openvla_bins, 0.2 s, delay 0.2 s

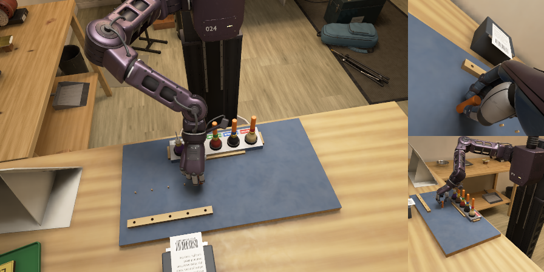R -11 114 734, 6 61 79, -10 79 -60, 6, tips 12 29 104, 20 48 105, 5 48 105, -8 34 53, -18 33 48. Base. Camera 719, -6 -59 -81

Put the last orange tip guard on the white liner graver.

122 109 116 128 128 128 0 128 128 128 128 128 128 128 128 128 128 128 127 128 128 127 128 128 128
